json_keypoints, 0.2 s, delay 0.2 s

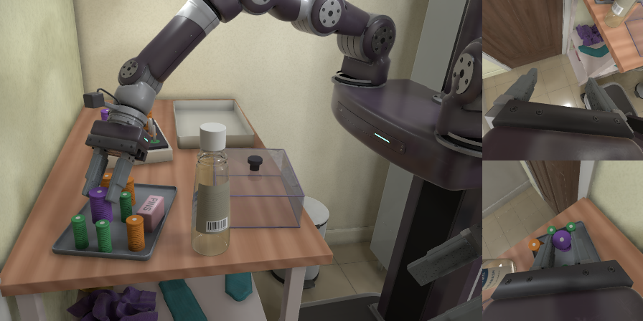R 657 39 90, 35 59 -73, 86 -50 0, 34. L 294 402 131, 63 -27 -73, -50 -86 -11, 94. Camera 591 657 440, -25 -87 -43, -97 25 5
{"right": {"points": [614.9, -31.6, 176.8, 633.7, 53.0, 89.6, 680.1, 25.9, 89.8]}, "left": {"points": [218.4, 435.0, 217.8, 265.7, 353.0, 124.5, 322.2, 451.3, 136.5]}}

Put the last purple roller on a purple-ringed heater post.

{"right": {"points": [601.7, -68.8, 248.0, 636.0, 10.0, 160.9, 672.9, -20.8, 160.8]}, "left": {"points": [218.0, 434.8, 217.9, 265.4, 353.0, 124.5, 321.9, 451.2, 136.7]}}
